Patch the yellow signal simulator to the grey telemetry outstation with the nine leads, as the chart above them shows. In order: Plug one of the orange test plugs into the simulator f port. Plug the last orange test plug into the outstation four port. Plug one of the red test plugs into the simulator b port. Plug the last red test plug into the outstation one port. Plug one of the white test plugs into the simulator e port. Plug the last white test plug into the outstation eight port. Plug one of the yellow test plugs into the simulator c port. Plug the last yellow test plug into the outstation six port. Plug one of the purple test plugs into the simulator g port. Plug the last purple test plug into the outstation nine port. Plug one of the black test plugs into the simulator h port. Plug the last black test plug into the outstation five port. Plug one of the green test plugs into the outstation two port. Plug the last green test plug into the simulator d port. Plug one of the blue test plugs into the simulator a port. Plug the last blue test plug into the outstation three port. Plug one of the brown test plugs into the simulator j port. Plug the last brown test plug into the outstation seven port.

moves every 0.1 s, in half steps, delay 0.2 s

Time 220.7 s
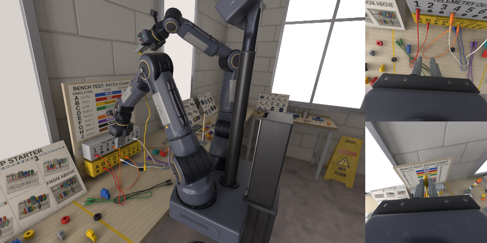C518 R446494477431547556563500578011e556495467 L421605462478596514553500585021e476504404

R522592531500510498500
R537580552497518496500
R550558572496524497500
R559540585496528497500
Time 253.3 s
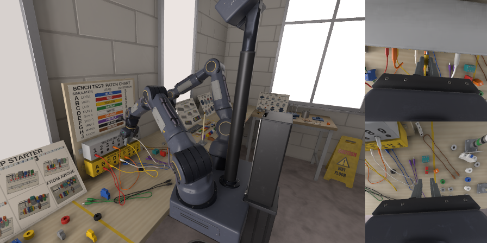C518 R474605547478597513553500585020e544506506 L415627513471594518553500585011e470535444

L497488508
L497488508
L497488506
L495490505
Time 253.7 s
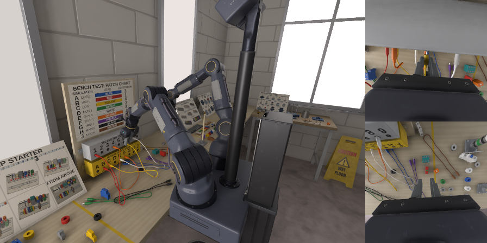C518 R474605547478597513553500585020e544506506 L415627513471594517552501585011e471536445

L494492503
hold
L494494503
L495494505
L497496506
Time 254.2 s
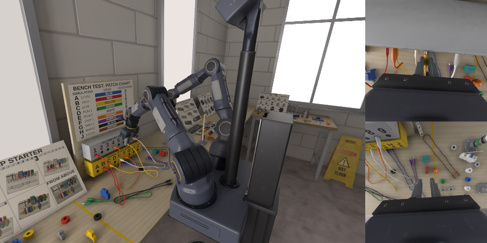C518 R474605547478597513553500585020e544506506 L415627513470594518552500585011e470535445

L497498506
L497498506503502504500
L497502506
L499502506
L499504504
L499506504
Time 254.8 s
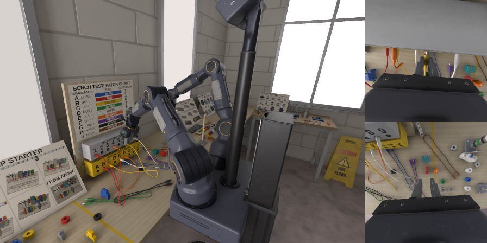C518 R474605547478597513553500585020e544506506 L415627513469594518552501585011e471536445

L496508503
hold
L498508500
L498504498
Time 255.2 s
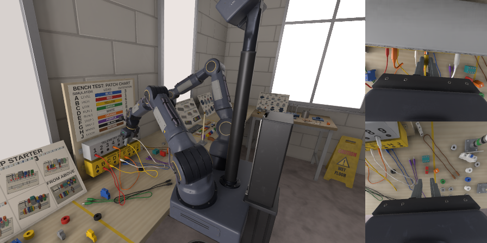C518 R474605547478597513553500585020e544506506 L415628513469593519552501585011e471535445

L496502499
L496498497
L496496497
L496494497
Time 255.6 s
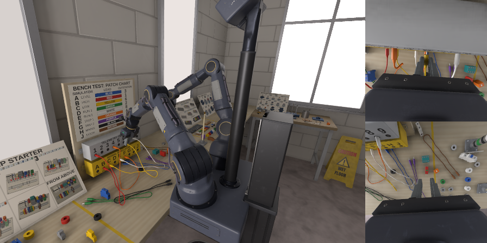C518 R474605547478597513553501585020e544506506 L415627513469593519553500585011e471535445

hold
L496494499502500502500
L496492499504500499500
L494494499
L492492497
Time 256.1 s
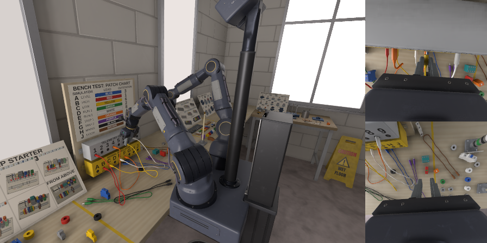C518 R474605547478597513553501585020e544506506 L415627513471594519553499585011e470535444

hold
L492490497
L491488495
L489486495
R501498496 L489484495
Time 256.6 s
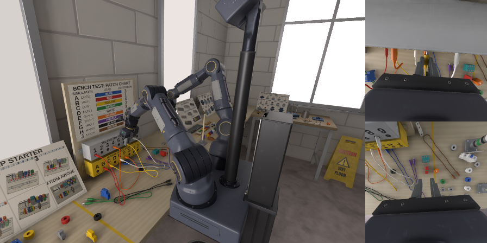C518 R474605547478597513553501585020e544506506 L415627513472594520554499584011e469535443

L489482495
L490484497
L492488499503498504500
L490492503502500502500
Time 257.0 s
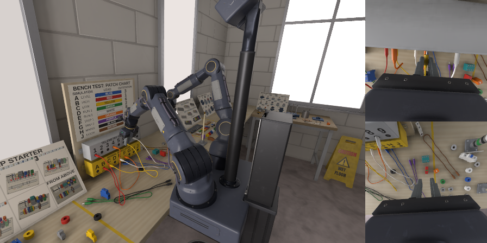C518 R474605547478597513553501585020e544506506 L415627513473594519554498584011e469535443

L490494503502502502500
L490494503504504501500
L490496503
L493496505502502502500
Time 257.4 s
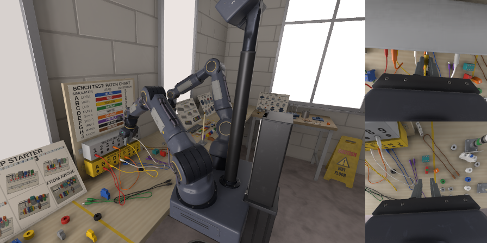C518 R474605546478597513553500585020e544506506 L415627513474595519555498584011e468536443

hold
hold
hold
L492496503502502500500
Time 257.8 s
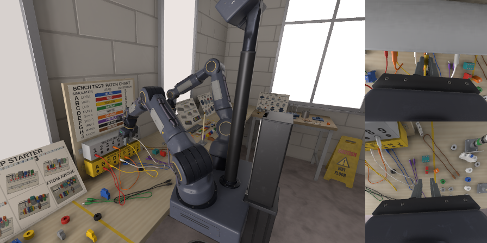C518 R474605547478597513553500585020e544506506 L414627513475595520556498583011e467536443

L494496503
L496496503504500501500
hold
L496496503
hold
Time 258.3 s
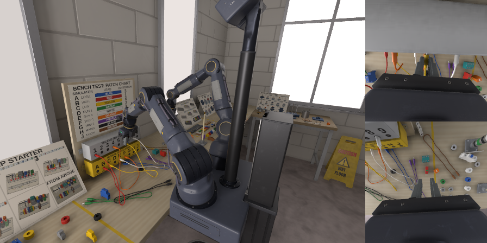C518 R474605547478597513553500585020e544506506 L414627513476595520556497583011e467536443

L496498503
hold
L494496501
L494494503
L497494504
L497496504
L497496504503500504500
hold
L499496506
L497498504
L497500504
hold
L496500503
L496500501
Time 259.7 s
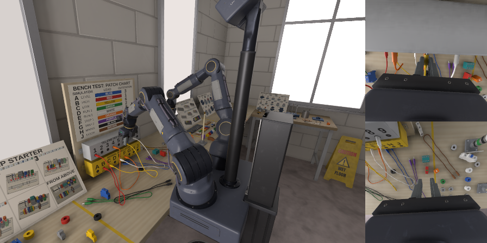C518 R474605547478597513553500585020e544506506 L414627513476595520556497583011e467536443

L494502501
L494500501
L494498499
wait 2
L492496499
L492494499
L494492499
L494492501
hold
L494490503
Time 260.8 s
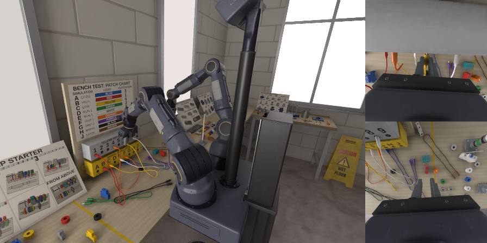C518 R474605547478597513553500585020e544506506 L414627513476595520556497583011e467536442

L497490504
hold
L497492506
hold
L499492508
L499494508
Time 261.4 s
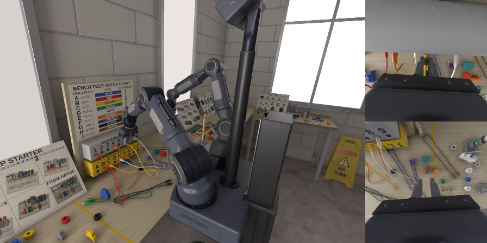C518 R474605546478597513553500585020e544506506 L414627513476595519556498583011e467536443

L499496508
L499498508
L499500508
hold
L499504508
L499504506
L497506504
L496504503
L496502501502500502500
L500500500500500500500
hold
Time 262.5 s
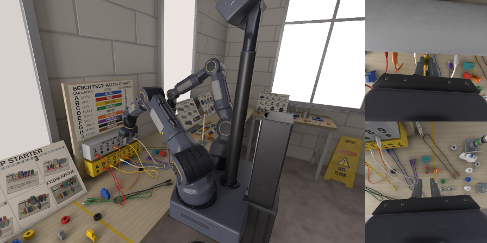C518 R474605547478597513553500585020e544506506 L414627513476595519556497583011e467536443

hold
hold
hold
L494498503
L487498506
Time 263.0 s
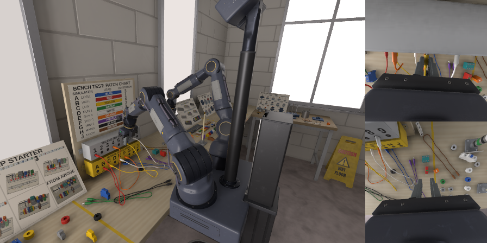C518 R474605547478597513553500585020e544506506 L414627513476595519556498583011e467536443

L481498509
L476498513
L470498516
L466500519
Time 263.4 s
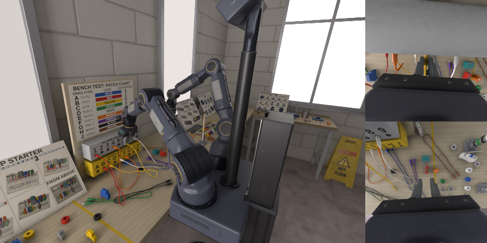C518 R474605546478597513553500585020e544506506 L414627513478596517556498583011e466539444

hold
hold
L487500506
L494500499
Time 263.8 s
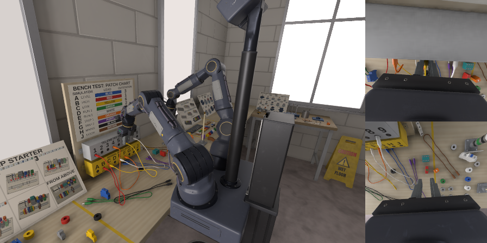C518 R474605546478597513553500585020e544506506 L413627514479596517555498583011e465541444

L498500498
hold
hold
hold
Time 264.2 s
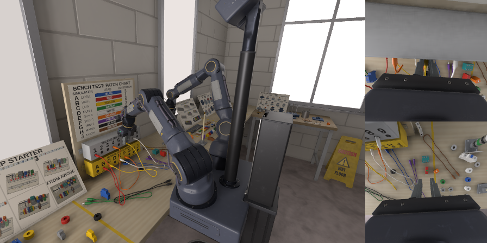C518 R474605547478597513553501585020e544506507 L413627514477596518555497583011e465538443

L502498498500500500500
hold
hold
hold
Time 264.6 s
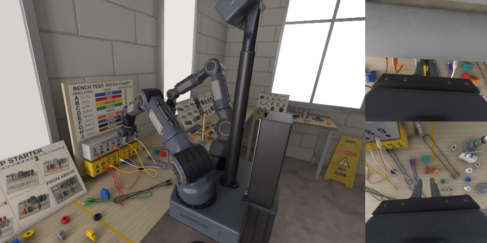C518 R474605547478597513553500585020e544506506 L413627514477596518555497583011e466538443

L501498496500500500510
L501498496500500500509
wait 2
R502498498 L502496498
R510500515 L505480495503502504500
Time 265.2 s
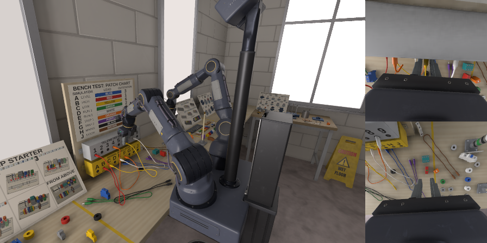C518 R474605547478597513553500585020e544506506 L413627514477596518555497583020e466538443

R523502539 L511458489
R536504562 L526434484500500500500
R544506575 L544424484500496498500
R544506577 L564442510500490500500
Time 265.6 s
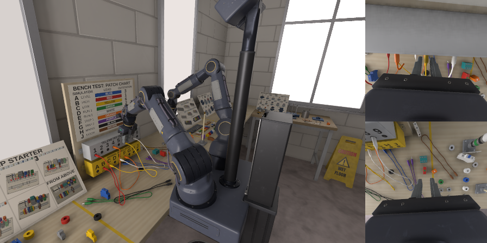C518 R477606553478597513553500585020e546507509 L414621513476595519556497583020e469531440

R537504564502500500500 L578478538498486502500
R529504551 L584498560499482504500
R521502534 L581508564501480506500
R510498517 L578522560501482504500
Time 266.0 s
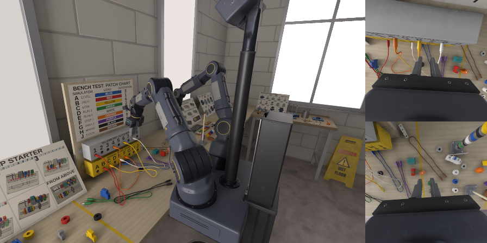C518 R487608570478597513553500585020e547510515 L431611520473595516547498588020e481528444

L572538555501482504500
L556564541501486504500
L533586524500492502500
L515598510
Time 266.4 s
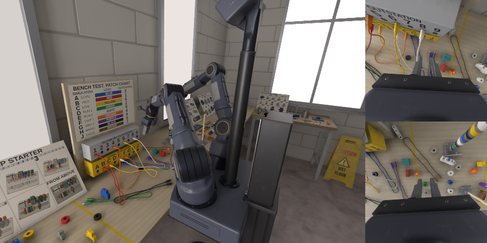C518 R488608572478597514553500585020e547510515 L445618531468594512536500593020e492539455

L504602501
L500590498
L500576498
L502556498
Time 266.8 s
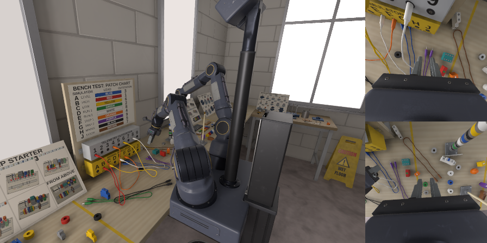C518 R488608572478597514553500585020e547510515 L448642534468594511534500594020e492551461

L501540496
L499518496
L499504496
hold
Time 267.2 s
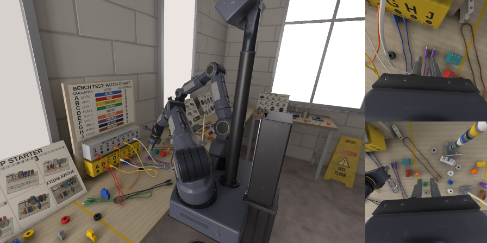C518 R488608572478597514553500585020e547510515 L448651534468594512534500594020e492557463

L502498498
hold
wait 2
L500508498503500510495
L500520498507500519500
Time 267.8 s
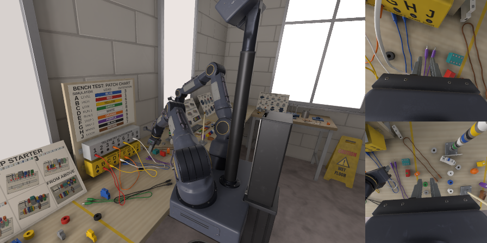C518 R488608572478597514553500585020e547510515 L448651534467594512534500594020e492557463

L500528498509500523500
L500526500509500523500
L498526500507502521500
L496524501506502517500
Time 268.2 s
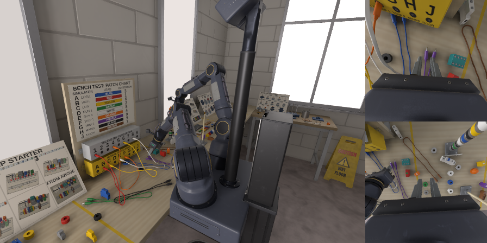C518 R488608572478597514553500585020e547510515 L448657534454587517534500594015e501560465

L492524501506500513500
L488524502503500508500
L488522502503500504500
L488518502
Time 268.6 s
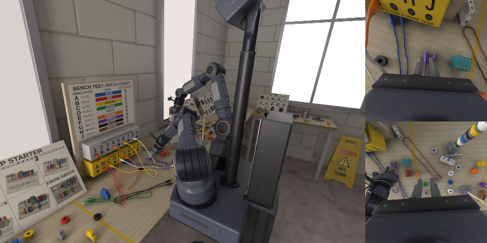C518 R488608572478597514553500585020e547510515 L446663535445581520535500594015e506567467

L490514501
L492512501
hold
hold
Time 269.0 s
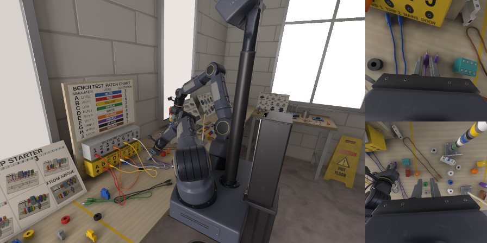C518 R488608572478597514553500585020e547510515 L444667535445581520534500594015e504572467

hold
L500500498500500500485
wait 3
L500500498
hold
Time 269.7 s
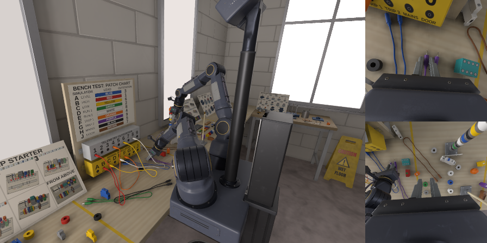C518 R488608572478597514553500585020e547510515 L444667535445581520534500594011e504572467

L500486498
L500462498
L502430498
L503408496
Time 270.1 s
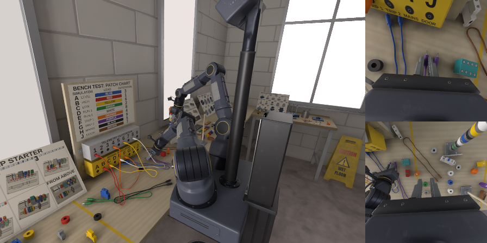C518 R488608572478597514553500585020e547510515 L444661536445581520535500594010e505569467

L505396495500502500500
L508394497
L509392495500504500500
L511394494
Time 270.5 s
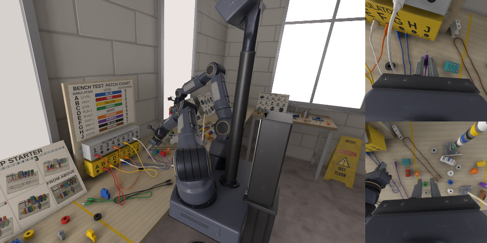C518 R488608572478597514553500585020e547510515 L445641535445581521536499593010e506552463

L511392494500504502500
L513394492498506502500
L513392490498506500500
L513392488500504498500
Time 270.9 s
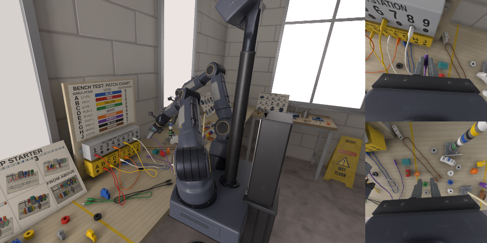C518 R488608572478597514553500585020e547510515 L448615534446581523540500592010e508537456

R491500489500504500500 L512406470500506498500
R474504473500510500500 L513420442500508498500
R454506454500516498500 L509446416497506496500
R438508440500522498500 L505474402495506495500
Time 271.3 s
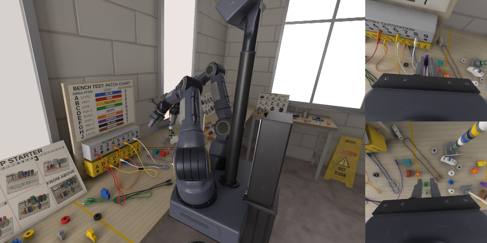C518 R485608570479597514556500583020e545510515 L450598528448581526544500590010e508521444

R429512433498528498500 L504492395495506493500
R424512429498528498500 L506500392497506492500
R422512425498528498500 L506500390497506492500
R426512427498528498500 L504500395495504493500
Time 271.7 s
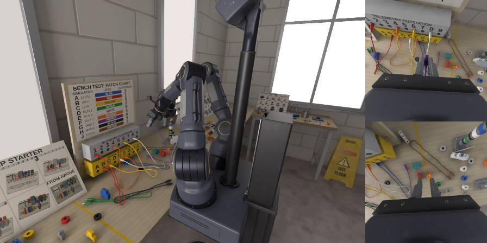C518 R469611556483597517571500571020e533510509 L451595506453584526549500587010e508508427

R426520431498528498500 L505500402495504495500
R431536434498526498500 L505500417495504495500
R447558448498520500500 L504500435
R468580468500512500500 L502500451498502498500
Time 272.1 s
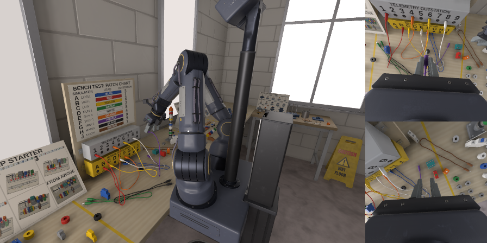C518 R453616541489598518584500555020e517515501 L452595485458587526552500586010e506500411

R486596486500506500500 L502500471498502498500
R495600495 L502498488
R500592498 L502498498
R504578499
